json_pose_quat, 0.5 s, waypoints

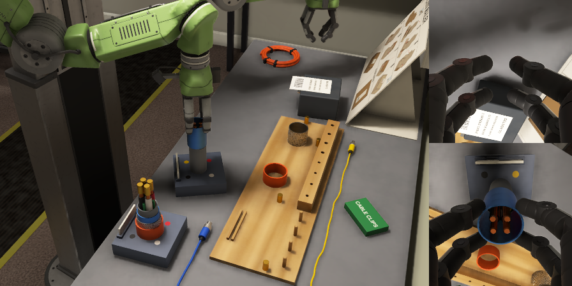R 323 -15 970, 0 0 -100, -65 76 0, 28, tips 19 -21 147, 18 22 147, -18 22 147, -18 -22 146. L 354 575 958, 0 -1 -100, 82 58 0, 15, tips 18 16 147, 18 -15 147, -18 -15 147, -18 15 147. Base. Camera 871 -772 1626, -44 66 -61, 83 55 0
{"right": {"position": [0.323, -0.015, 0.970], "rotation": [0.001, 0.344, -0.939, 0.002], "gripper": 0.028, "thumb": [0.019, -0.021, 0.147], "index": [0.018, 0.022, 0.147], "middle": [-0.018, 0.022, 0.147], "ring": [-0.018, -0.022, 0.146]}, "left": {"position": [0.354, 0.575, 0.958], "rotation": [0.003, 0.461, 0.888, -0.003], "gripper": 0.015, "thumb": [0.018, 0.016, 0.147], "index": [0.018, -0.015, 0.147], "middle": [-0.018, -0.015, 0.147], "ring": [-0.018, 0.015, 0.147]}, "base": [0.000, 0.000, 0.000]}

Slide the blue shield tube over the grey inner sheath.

{"right": {"position": [0.324, -0.016, 0.945], "rotation": [0.001, 0.343, -0.939, 0.002], "gripper": 0.013, "thumb": [0.019, -0.016, 0.145], "index": [0.018, 0.015, 0.145], "middle": [-0.018, 0.014, 0.145], "ring": [-0.018, -0.016, 0.145]}, "left": {"position": [0.354, 0.575, 0.957], "thumb": [0.018, 0.016, 0.146], "index": [0.018, -0.016, 0.147], "middle": [-0.018, -0.016, 0.147], "ring": [-0.018, 0.016, 0.147]}}
